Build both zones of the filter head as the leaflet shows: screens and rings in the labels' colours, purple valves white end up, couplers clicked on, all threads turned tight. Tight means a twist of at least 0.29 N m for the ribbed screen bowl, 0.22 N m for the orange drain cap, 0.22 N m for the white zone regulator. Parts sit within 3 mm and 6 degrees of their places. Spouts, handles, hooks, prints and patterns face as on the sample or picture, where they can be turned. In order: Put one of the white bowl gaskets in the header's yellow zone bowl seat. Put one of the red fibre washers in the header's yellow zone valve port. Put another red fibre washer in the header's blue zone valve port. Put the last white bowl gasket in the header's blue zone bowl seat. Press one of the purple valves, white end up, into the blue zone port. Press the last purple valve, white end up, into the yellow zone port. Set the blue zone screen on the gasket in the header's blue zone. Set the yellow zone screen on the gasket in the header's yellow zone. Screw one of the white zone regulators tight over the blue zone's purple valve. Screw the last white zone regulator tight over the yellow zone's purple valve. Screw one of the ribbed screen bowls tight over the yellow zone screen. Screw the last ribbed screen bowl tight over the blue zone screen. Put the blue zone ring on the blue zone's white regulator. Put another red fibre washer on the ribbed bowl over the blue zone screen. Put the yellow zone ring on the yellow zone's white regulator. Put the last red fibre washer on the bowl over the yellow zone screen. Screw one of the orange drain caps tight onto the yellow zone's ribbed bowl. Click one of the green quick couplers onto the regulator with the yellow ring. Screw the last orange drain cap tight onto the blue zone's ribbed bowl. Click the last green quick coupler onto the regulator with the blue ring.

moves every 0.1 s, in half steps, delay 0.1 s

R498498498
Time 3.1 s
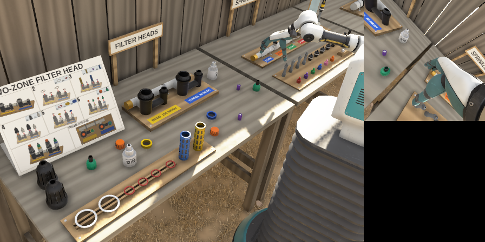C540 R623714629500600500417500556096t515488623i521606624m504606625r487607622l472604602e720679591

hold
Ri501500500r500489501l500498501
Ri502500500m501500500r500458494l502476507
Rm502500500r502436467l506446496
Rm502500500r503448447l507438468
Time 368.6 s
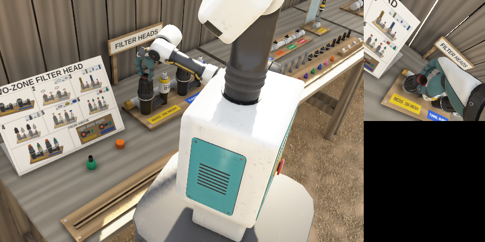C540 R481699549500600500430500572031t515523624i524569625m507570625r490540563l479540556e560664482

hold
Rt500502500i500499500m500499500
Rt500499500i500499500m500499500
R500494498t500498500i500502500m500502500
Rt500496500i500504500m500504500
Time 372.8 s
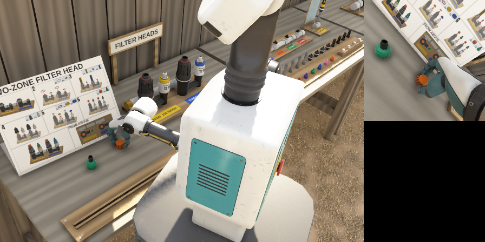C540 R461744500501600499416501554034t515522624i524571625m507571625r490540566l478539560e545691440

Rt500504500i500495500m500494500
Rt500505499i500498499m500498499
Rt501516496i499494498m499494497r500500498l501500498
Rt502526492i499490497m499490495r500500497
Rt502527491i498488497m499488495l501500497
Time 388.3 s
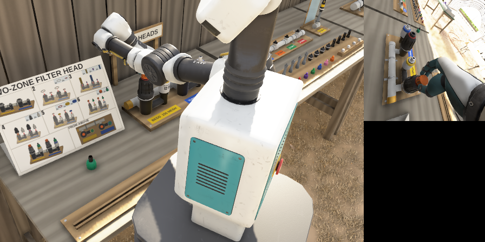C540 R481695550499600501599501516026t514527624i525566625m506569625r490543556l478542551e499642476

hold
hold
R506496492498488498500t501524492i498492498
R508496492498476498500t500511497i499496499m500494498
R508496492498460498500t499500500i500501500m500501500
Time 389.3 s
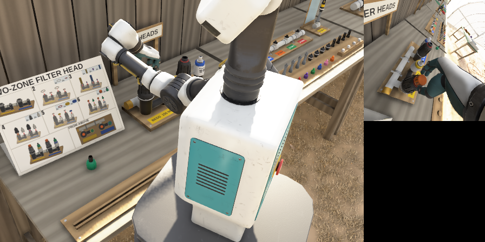C540 R482695549500600500571500570037t514521624i524571625m506574625r490542557l478541552e513663472

R500498498500396500500t501500500i499501500r500499503l501499506
R499496496500394500500r500500502
R501496496500394500500
R501494496500396502500r500500502
R501496496500392502500r500500502l500499501
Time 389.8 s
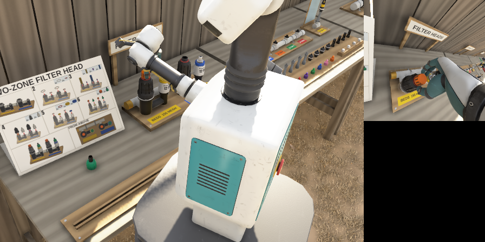C540 R482696549501600501484500599039t515520624i524573625m506574625r490541563l479540558e541672474

R501496496498398502500
R500496498498406502500r500500502
R500494498498412502500
R500496498498418500500
R500494500498422500500m500499500r500499501
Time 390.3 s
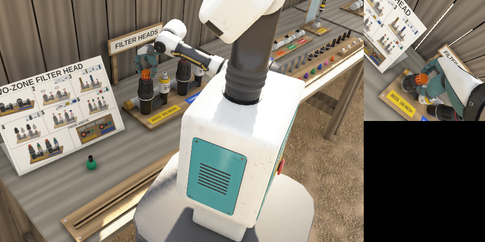C540 R482696548501600501413500549039t515520624i523574625m506574626r490541565l479539559e564659485

R502496500500422500500
R502496500500420502500
R502496498498420502500
R499496496500430500500
R499496496500444500500
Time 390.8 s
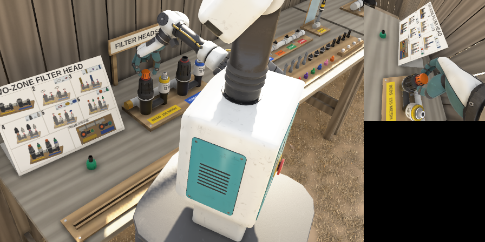C540 R482695549499600500402499479039t515520624i523574625m506574626r490540566l479539559e552653490

R501496496500452500500
R503496497502454500500
R503496495502460500500
R501494494500476500500
hold
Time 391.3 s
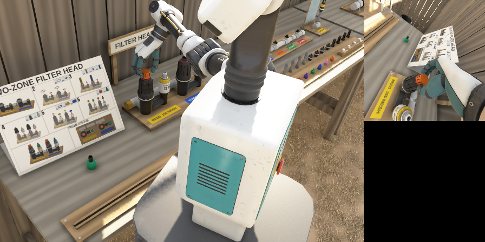C540 R482696549499600500419499442039t515520624i523573625m506573626r490540566l479539559e531644492

hold
R505496493
hold
hold
hold
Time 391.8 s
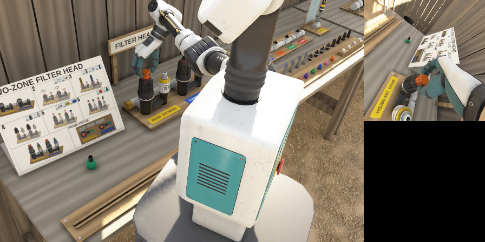C540 R482696549499600500419499441039t515520624i523573625m506573626r490540566l479539559e529643492

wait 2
R503494495
hold
R503494493
hold
Rt500502501i500499501m500497500
R503496495502504500500t500504501i500496501m500495500
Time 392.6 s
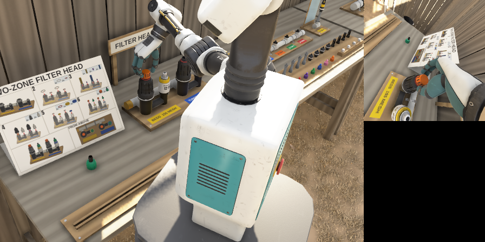C540 R482695549499600500419499441039t515520624i523573625m506573626r490540566l479539559e529643492

R501496494502508500500t500504500i500496500m500495500
R501496494500512500500t500506500i500493500m500499500
R501496496500514500500t500506500i500493500
R502496498500528500500t500502500i500499500
R502496498500548500500t501507498i499496498m500493498r500500499
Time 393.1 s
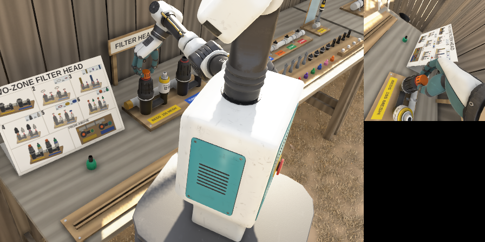C540 R481695549499600500415500448030t515525625i524568626m506571626r490540566l479539559e533646492

R503496495500562500500t502518495i499491497m500489497r500500497l500501498
R503496495500568500500t503526491i498485496m499485495l501500497
R502496498500574500500i498486496r500500497l501501497
R502496498502580502500t503525491i498485495m499484494r500500497l501501498
R502496498502582502500t503525491l500500498
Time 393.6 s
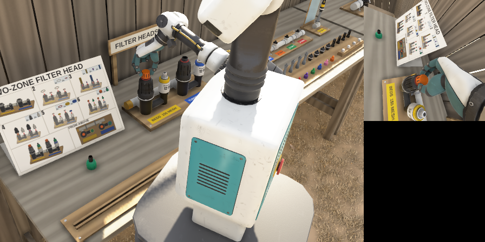C540 R481695549500600500400500499026t515527624i524568625m506570626r491540563l479539557e555654489

R502496498500580500500r500500497l500500498
R500496498500584500500i497485496l500500498
R500496500502590500500r499500497l500501498
R502496500502598500500
R502496500500604500500r500501498l500501498
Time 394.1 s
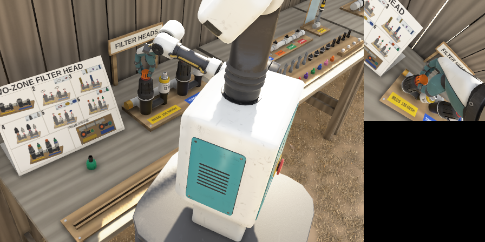C540 R481695549500600501428500570026t515527624i524567625m506569626r490540559l479540553e561662483

R502496500500606498500
R504496499500606498500
R504496499502604498500r499501499l500501499
R504496499502606498500
R504496499500602498500
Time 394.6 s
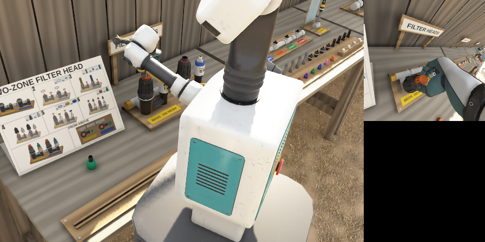C540 R481696549500600500517500599026t517527624i524567626m506568625r490541557l478541551e533673472

R505496497500600498500m500487495r500502499
R505496497500594498500
R505494497500576498500
R505494495500552498500
R505496495500542500500t500527491
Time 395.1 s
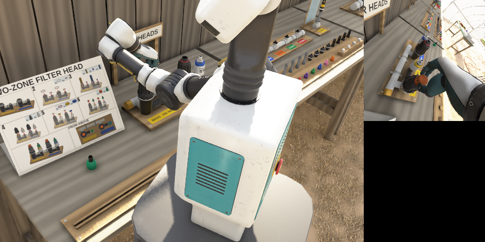C540 R481696549501600499585500552026t517526624i524567626m507568625r490543556l478542551e508659473

R505496497500540500500
R503496497500540500500
R505496495500530500500
hold
hold
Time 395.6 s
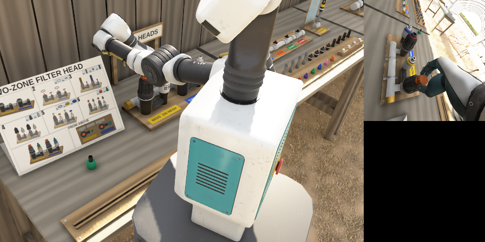C540 R481696550501600499598499519026t515526624i524566625m507568625r490543556l478542551e498642476

hold
R505494493500500500500
hold
hold
hold
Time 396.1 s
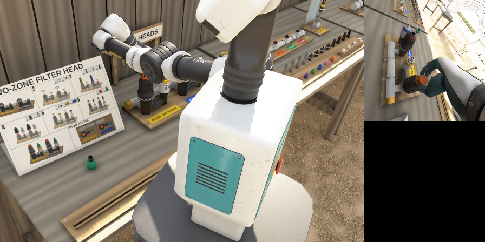C540 R481696550502600499599498517026t515526624i524566626m507568625r490543556l478542551e498640476

R505494495500490502500t501522493i498489496m499489496
R505496495500476502500t500508498i499496499m500496499
R505496495498460502500t500499500i500501500m500501500
R505496495498444502500t499497500i500503500m500503500
R505496495500438500500t498496500i500504500m500505500
